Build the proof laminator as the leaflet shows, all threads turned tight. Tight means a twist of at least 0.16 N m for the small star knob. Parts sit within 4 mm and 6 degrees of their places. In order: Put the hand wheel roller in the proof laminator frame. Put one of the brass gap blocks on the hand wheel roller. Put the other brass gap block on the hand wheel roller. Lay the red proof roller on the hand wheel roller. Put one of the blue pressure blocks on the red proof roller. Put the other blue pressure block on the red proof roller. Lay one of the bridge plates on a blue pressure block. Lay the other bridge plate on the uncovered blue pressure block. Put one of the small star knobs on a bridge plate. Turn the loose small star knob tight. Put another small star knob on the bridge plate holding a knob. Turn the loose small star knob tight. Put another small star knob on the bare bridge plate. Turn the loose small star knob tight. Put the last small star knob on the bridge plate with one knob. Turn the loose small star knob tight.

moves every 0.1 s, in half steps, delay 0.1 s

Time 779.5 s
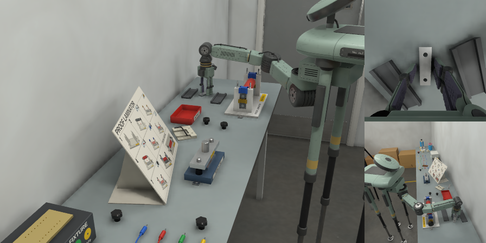C524 R531677762500600500570500428038e614628730

hold
hold
hold
hold
hold
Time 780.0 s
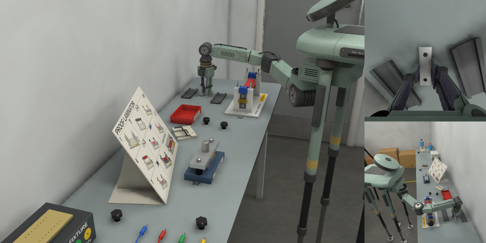C524 R531677762500600500570500428026e614628730

hold
hold
R502484499507502506500e518482502
R504464501513506512500
R519442499525512523500
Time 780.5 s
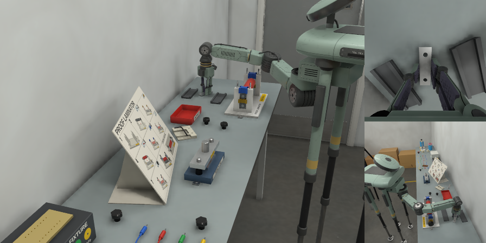C524 R531675762497600504569505428025e619625731

R533428497533518533500
R552414490529528534500
R568406483522536530500e617456483
R578410480509542524500e599452474
R584414480499546520500
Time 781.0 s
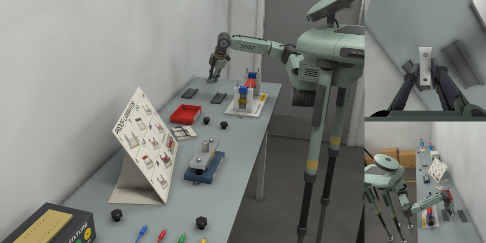C524 R542655760476592530547538420025e644617729

R591416480491548516500
R594422478487550511500e564462466
R599426474484552508500e561460463
R601430474481550505500e554462461
R607442473473546497500
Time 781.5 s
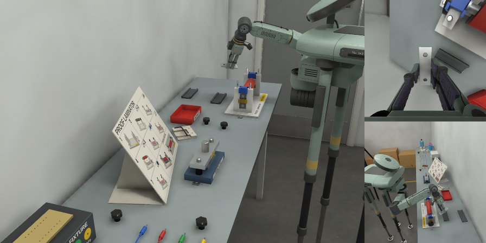C524 R569631753479591535497536407025e668605718

R611458472467542491500e534486477
R597494475458534484500
R575530479453526481500
R544548486460516485500
R515544494477508489500
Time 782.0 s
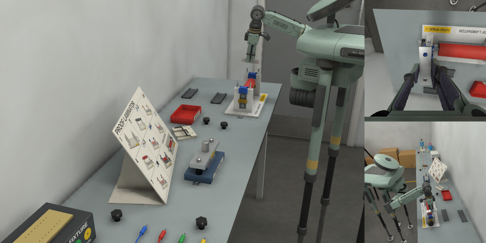C524 R594629746497600507468506406025e674606716

R504526499
R500508500497500499500
hold
hold
R498506501
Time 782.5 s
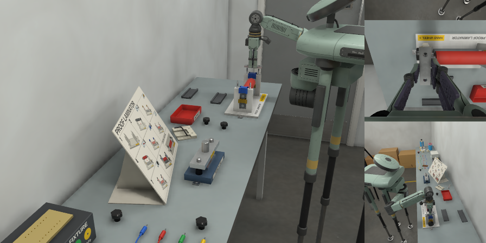C524 R595634746500600500466500406025e673608717

R497512499e504502499
R499514498e504502499
R500514500e504506501
R501520502e505510502
R501522502e506508500
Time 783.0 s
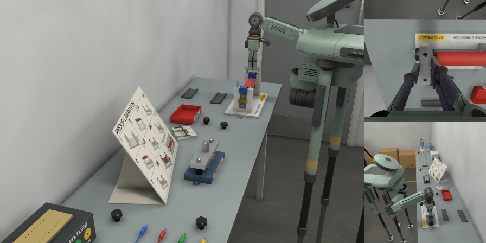C524 R594637746500600500466500406025e674609718

R500522500
R500518500
R500510500
hold
hold
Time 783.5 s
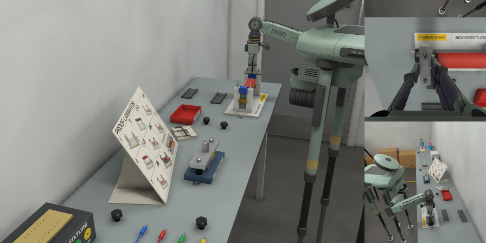C524 R594642746500600500466500406025e675611718

hold
hold
hold
R500502500500500500513
hold
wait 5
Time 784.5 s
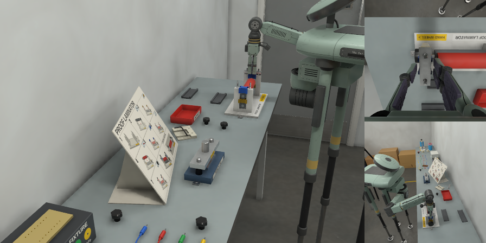C524 R594642746500600500466500406038e675611718

hold
R499488498500500500504
R497466499503500501500
R477454485513496506500
R444456459528492513500e496470489
R420468438535488519500e492472490
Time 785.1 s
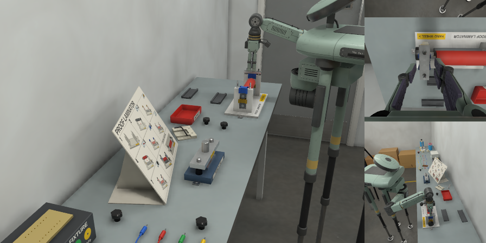C524 R591635744496600507468506405042e673606716

R408482429531486521500e483480500
R403492427525484521500e469486509
R402500425518480519500e461490514
R402504423513478519500e439512531
R403506422508478516500e425522538
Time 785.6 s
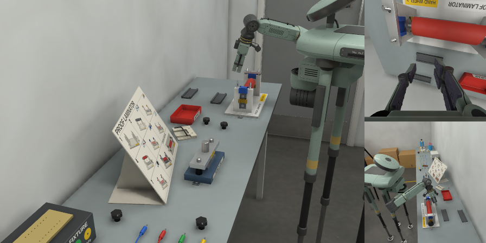C524 R566631724476593529480525405042e663603719

R401510421505476513500
R403512422502474510500e405524533
R406514424501474508500e397526527
R404516424500474506500e401512515
R403516422500472506500e407498502
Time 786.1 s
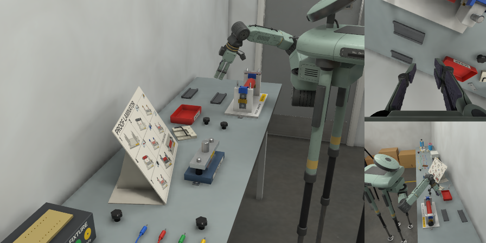C524 R539634703461589525499527404042e637607727

R405518422499472504500e403502497
R404520424501474504500e387528499
R404522424501474502500e385534493
R406526424500474500500e395520481
R409526425500476500500e404508471
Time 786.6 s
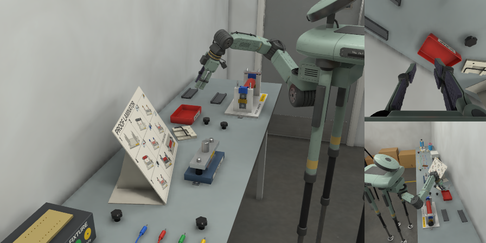C524 R513640682454588515522527406042e608611724

R406528424502476499500e403506463
R407530426501476496500e403510457
R409534425501476491500e402512447
R409536427500478487500e400514437
R411540430499480481500e400516424
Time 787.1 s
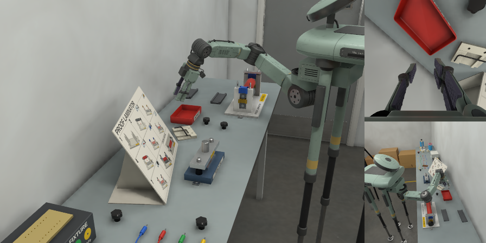C524 R488648661458590506544526414042e580614710

R413546432499482475500e395520406
R422552437499484468500e399524392
R435556445500488464500e410524382
R446554456500490466500e422520373
R462552471502492470500e441522385
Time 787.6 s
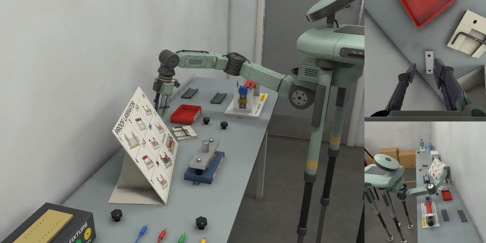C524 R468661644485599500561509421042e554620680

R480546486502494476500e461524412
R492530496501498485500
R498510501
hold
hold
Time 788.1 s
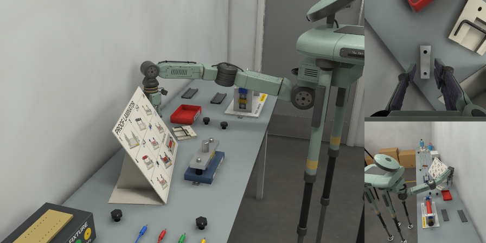C524 R464669640500600500565500424042e549623667

hold
hold
R500514500
R499530498
R500536500
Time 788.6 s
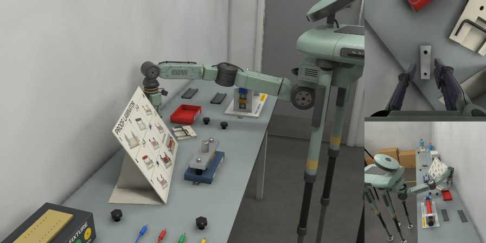C524 R464672640500600500564500424042e549625668

R500532500
R500518500
R500506500
hold
R500500500500500500475
hold
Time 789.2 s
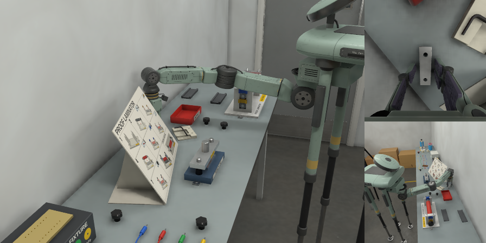C524 R464677640500600500564500424042e549627669

hold
hold
hold
hold
hold
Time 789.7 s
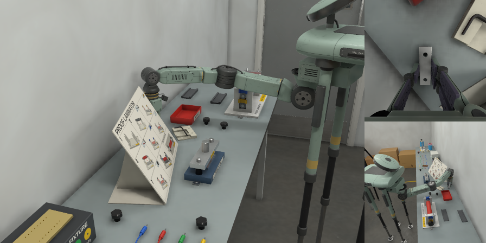C524 R464677640500600500564500424026e549627669

hold
hold
hold
R501482502498500507500
R503464503500502517500
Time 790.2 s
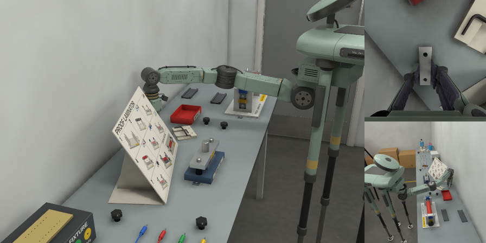C524 R464677640499600500564500424025e549627670

R516446509500508530500e545460588
R530440512497510537500
R549436523496512542500
R569432532494518543500
R587434539493522534500
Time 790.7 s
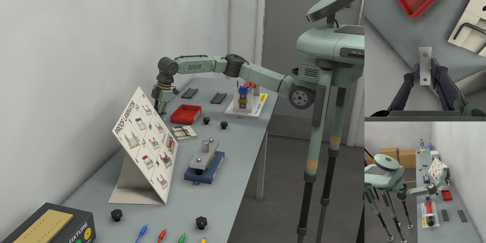C524 R472661644467594501554520418025e567616699

R596438541492524524500e603462584
R599446543491528516500e599464566
R599452543490528508500e582490555
R600456546490530502500e572512550
R603460548489532498500e573506543
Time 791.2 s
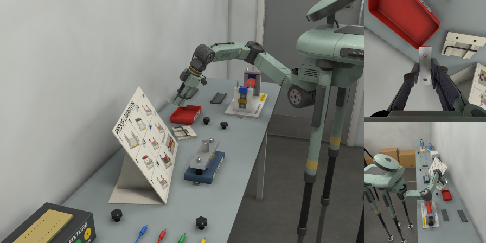C524 R498646655450587504528521406025e593612718

R602464546490532497500e579492535
R607464548490534495500e585486529
R606468546491532493500e583488523
R606470546490532491500e583488518
R607472548491532486500e582490515
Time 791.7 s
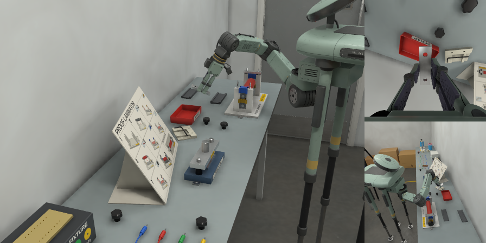C524 R527637668454588511499512401025e616609726

R607474548491530482500e589480506
R612476549489528476500e589478499
R613478546487526471500e578488499
R613484546484524463500
R611492547480522456500e566496493
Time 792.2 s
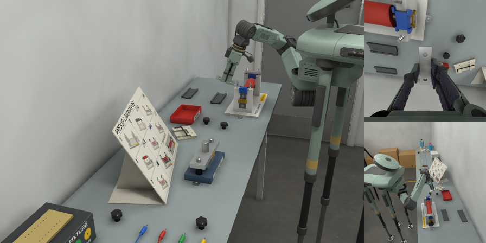C524 R557630681475596511475505403025e638607726

R588502538481514460500e555496493
R555518522486508473500e538498494
R522524509493504486500e522496496
Re509496497
hold
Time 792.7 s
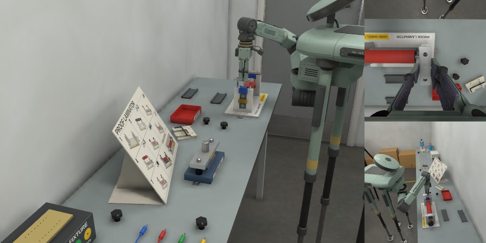C524 R573634687500600500466500406025e648606725

R500498500
hold
R500502500
R500508500
R500514500
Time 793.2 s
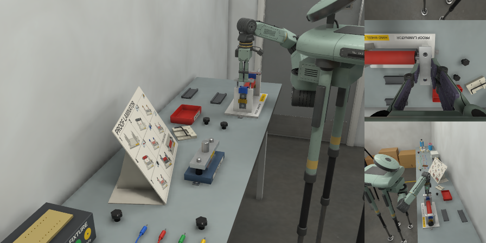C524 R573634687500600500466500406025e648606725

R500516500
R500516500
R500520500
R500522500
R500520500
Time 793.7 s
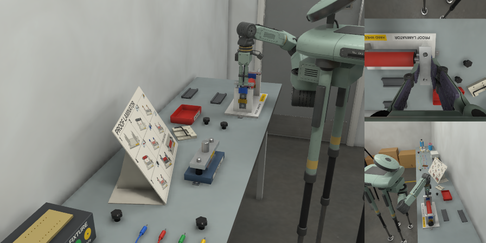C524 R573640687500600500466500406025e649609726

R500514500
hold
hold
R500500500500500500513
hold
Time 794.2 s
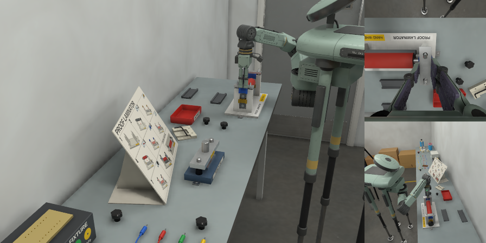C524 R573642687500600500466500406026e649611727

hold
hold
R500496500500500500510
R500480500501498504500
R496462495505496507500
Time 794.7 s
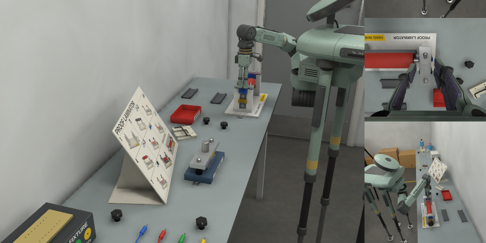C524 R573640687499600500467500406049e649610726

R478456470513486519500e486472492
R457464441520472531500e469470492
R443492421517458528500e444482499
R437522410511448519500e419496504
R436544406508440510500e404506505
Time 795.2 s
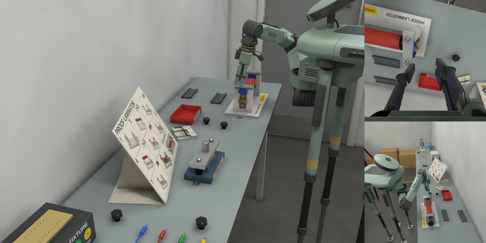C524 R562635671477597510495509401049e637604725

R441556409505438502500e396514502
R445566414505440496500e392516495
R450574420505442490500e390520489
R460580432501448478500e391524480
R468582441499458468500
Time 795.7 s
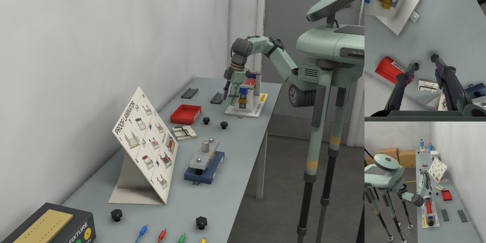C524 R548653649482598502547510413049e608608723

R478570463499472468500
R492550484499484475500
R499526496500492487500
R500510500
R500502500500500500500
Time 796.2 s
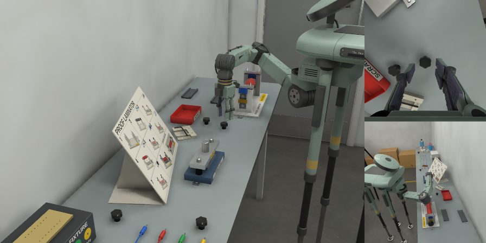C524 R545664644500600500561500421049e594613719

hold
R500502500
R500518500
R500534500
R500538500e499512504
R500534500
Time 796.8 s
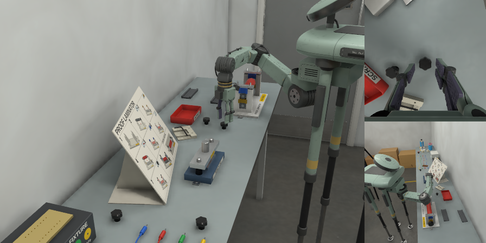C524 R545669644500600500561500421049e594615720

R500522500
R500508500
hold
R500498500500500500476
hold
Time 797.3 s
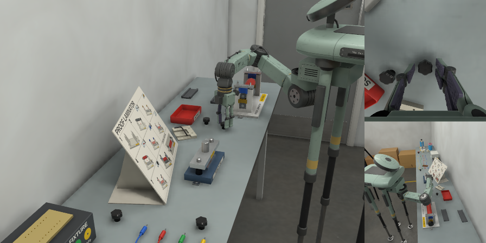C524 R545673644500600500561500421049e594616720

R500500500
hold
hold
hold
hold
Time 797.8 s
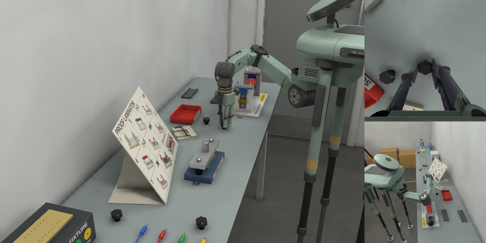C524 R545673644500600500561500421032e594616720

hold
hold
hold
R501480502500498506500
R499456504500494513500
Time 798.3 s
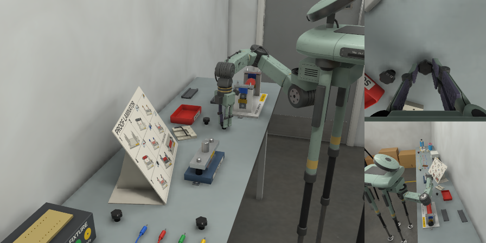C524 R545671644498600500561501421032e594616720

R502428512503484526500
R505410519506476538500e565478521
R511402536510468539500e579484524
R519406553518464532500
R525412568525458523500
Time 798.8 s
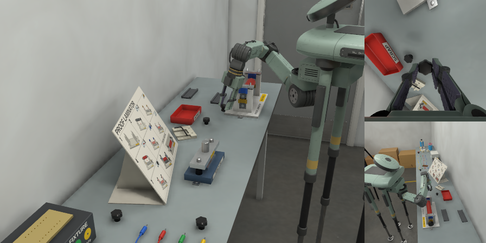C524 R548648652468595504574528439032e611612725

R529424579530456512500e569512519
R532436586533456503500e585492511
R534446592535456498500e599480504
R536454593536454493500e609474494
R536462593536454489500e600478489
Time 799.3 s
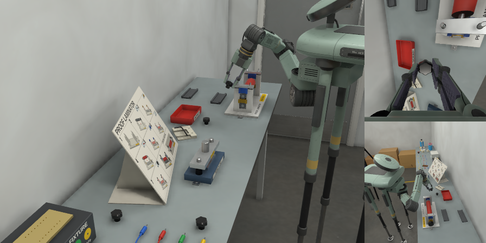C524 R557631675460590516590542486032e636610728

R537470591535456485500e586484484
R536474593534456481500e581488483
R540476596532454478500e576492481
R540482596530454476500e571492478
R539486601526454473500e568490475
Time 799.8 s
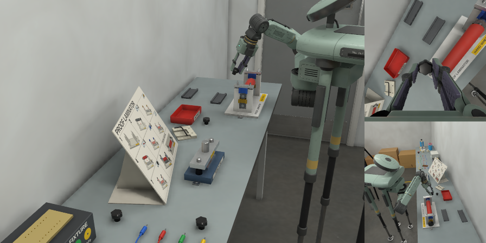C524 R567624701467591527591522536032e658608723

R542488604524456472500e554494478
R543494606516456469500e547492478
R544498608509456467500e532496484
R544502608497458467500e519490487
R545508605486460467500e501490496
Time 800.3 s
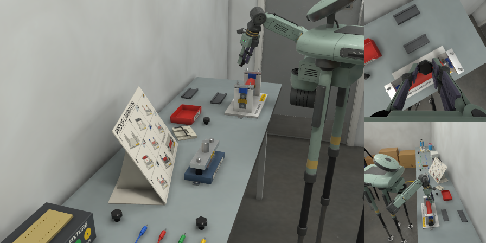C524 R579622730483595525570494571032e669606718

R542516597474466469500e476500511
R536524587467472474500e461514523
R521532556474482482500e467518521
R509534524488492490500e485514512
R502522506496498495500
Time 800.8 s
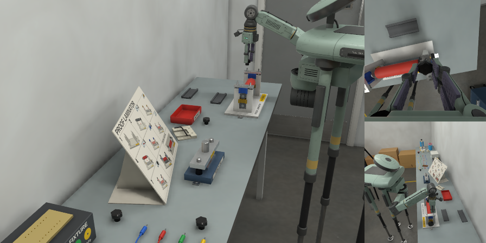C524 R587629749499600501552500585032e663609722

R500508500
hold
hold
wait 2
R498504501e499494498
R496510501e502490495
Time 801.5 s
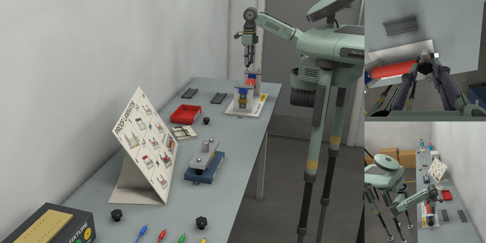C524 R587630749500600500552500585032e664610722

R497512499e506488493
R500512500500500500500e508488493
R502514499e507496495
R500518500498508501500e506504498
R498510501500548500500e504488492
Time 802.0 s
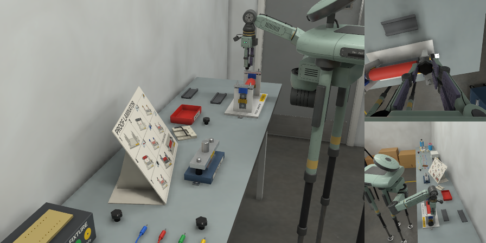C524 R587634749500600500554500584032e665608721

R498504501500592500500e505470485
R499504503500612500500
R499504503500620500500
R499504503500622500500e501494496
R498504501500618500500e499506503
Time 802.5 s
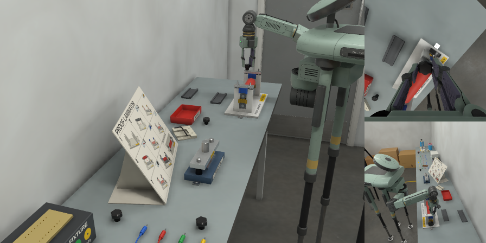C524 R587634749500600500600500500032e666602717

R498504501500618500500e499508504
R500504500500620500500e500500500
R500504500500618500500e501504502
R500504500500620500500e501504502
R500504500500620500500e501504502
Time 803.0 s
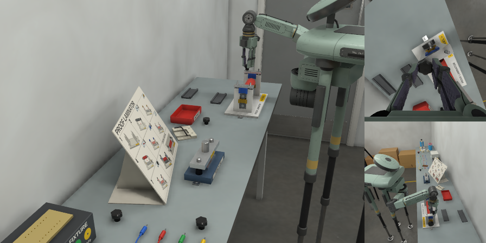C524 R587634749500600500545500410032e666602718

R500504500500618500500e500502500
R500504500500616500500e502500499
R500504500500618500500e501502502
R500504500500620500500e502498499
R499504498500620500500e502500499
